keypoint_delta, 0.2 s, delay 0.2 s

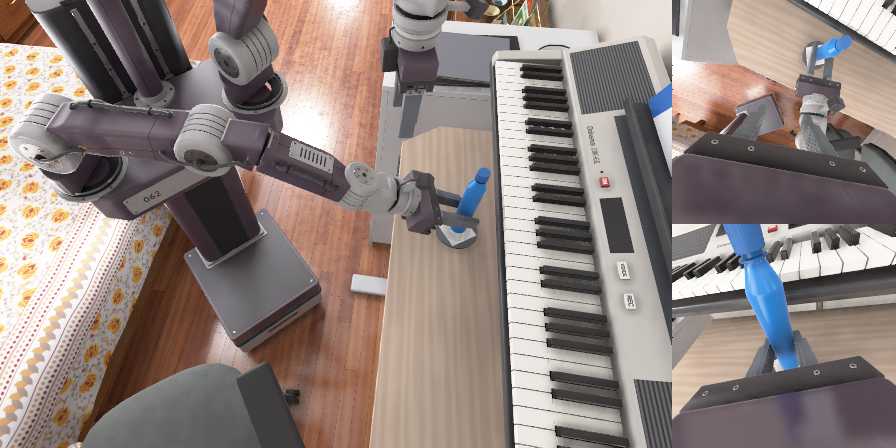R 246 692 420, 88 47 6, 7 0 -100, 32. L 98 488 492, 0 100 1, 4 1 -100, 60. Camera 762, -3 87 50, 100 3 0

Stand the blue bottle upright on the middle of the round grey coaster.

R501503500500500490499500510 L500500500
